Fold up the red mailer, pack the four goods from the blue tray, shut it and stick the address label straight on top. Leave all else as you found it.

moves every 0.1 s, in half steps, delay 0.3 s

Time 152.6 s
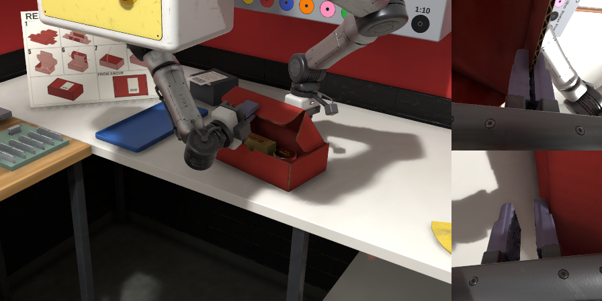C526 R546661595495600495432493427018e572563539 L515630570565469569479405477002e449596593

R500500500500500500482 L500500500502500500540
L500500500502500500540
L500500500502500500540
L500500500502500500540
L500500500502500500532
hold
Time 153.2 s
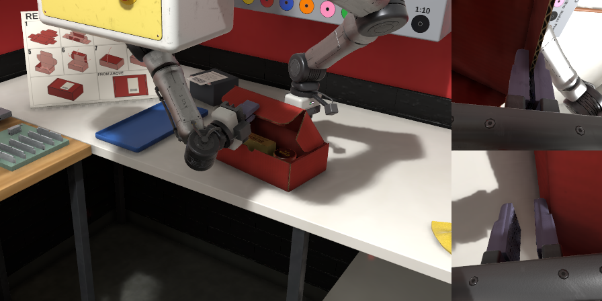C526 R546661595495600495432493427018e572563539 L515630570565469570479405477005e449596593

hold
hold
hold
hold
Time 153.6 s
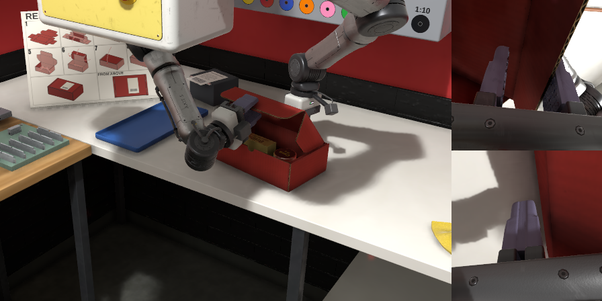C526 R546661595495600495432493427000e572563539 L515630570565468569478405476041e449596593

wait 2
R497500497 L502512502495500503500
R492502493 L506538507484500514500e474518493
R492504490 L506550507474500524500e454526494
R492506493 L498544502466500532500e440526498
R492508493 L495532497462500535500e435522504
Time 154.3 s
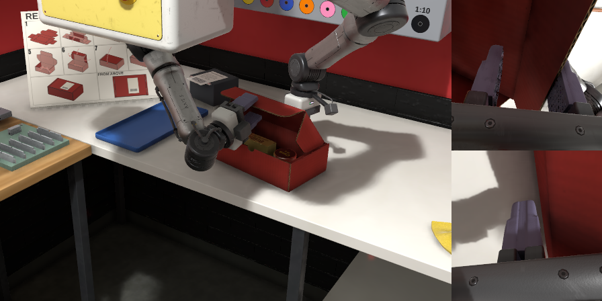C526 R546661595495600495432493427000e572563539 L515631570565469570479405478046e449596593

R492512493 L492526493461500537500e448514507
R494516493 L492522493461500537500
R494520493 L492524493461500537500
R492522493 L492526493461500537500
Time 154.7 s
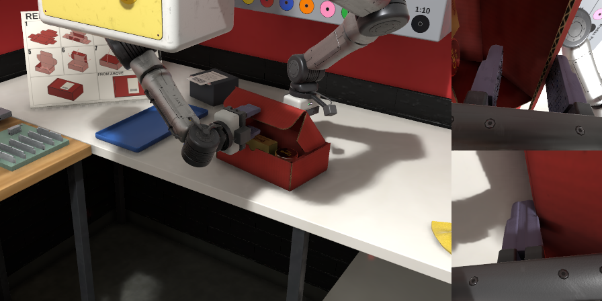C526 R545661594495600496432494427000e572563538 L515640571568499573499400500046e438601592

R492526493 L492528493461500537500e493490516
R492530493 L492530493461500537500e497488515
R497524495 L492534493461498537500e499490513
R497530497 L490542490461498537500
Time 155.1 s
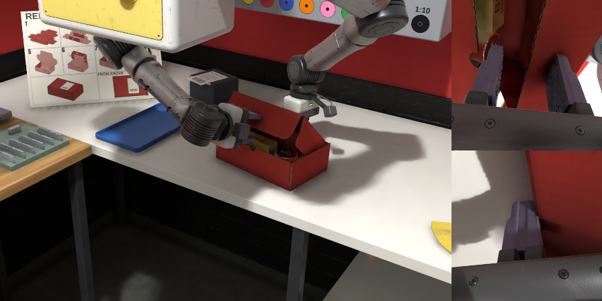C526 R546662594495600495432493427000e571564538 L514644569564537568525407527046e432601595

R497538497 L482552481461500537500
R495536497 L482546481467500529500
R497528495 L490524490481500516500
hold
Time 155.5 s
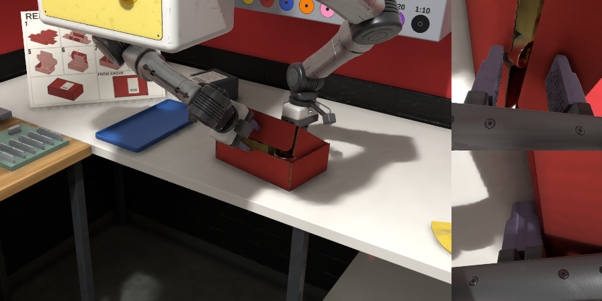C526 R546668594495600495432493427000e568569539 L512653567547572551549431553046e431600597

hold
hold
L494480493498500502500
L489460486497500505500
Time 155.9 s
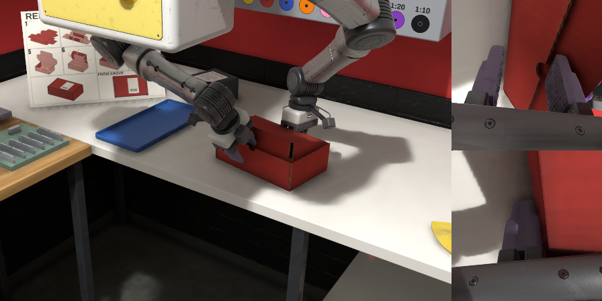C526 R545670595494600494432492427000e567570539 L509657565539582541556443560045e431600597

L492440490497500505500
L500436498e510480520
L514452516e517478521
L526474527e516480517
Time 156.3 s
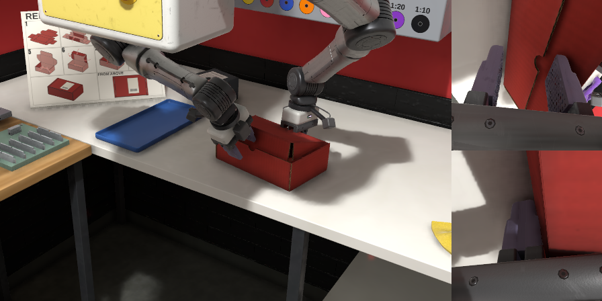C526 R545670595494600494432492427000e567570539 L509653563538583540557445561046e430600597

L529500529e512488510
L522520524
L510534510
L500536500
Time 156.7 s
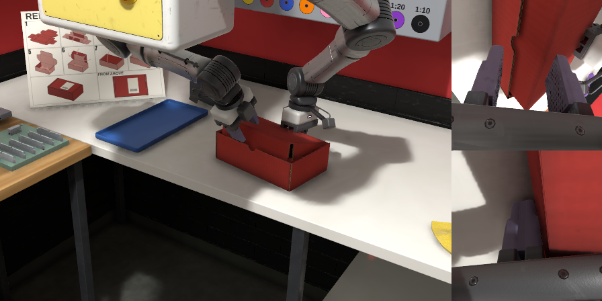C526 R545670595494600494432492427000e567570539 L511643566537584540557446561046e433596601

L497536495
L495534497
L497532497
L495534497
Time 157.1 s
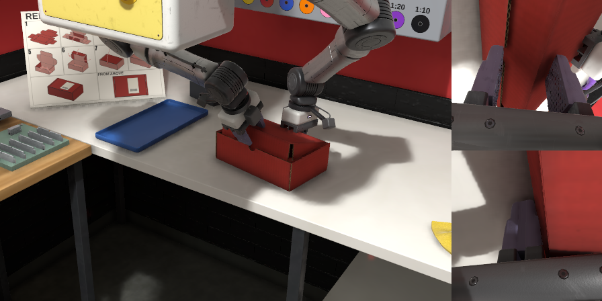C526 R545670595494600494432492427000e567570539 L514649569537584540557446561046e434596601

L497534497
L498532498
L498520498
R500502498500500500500 L498504498
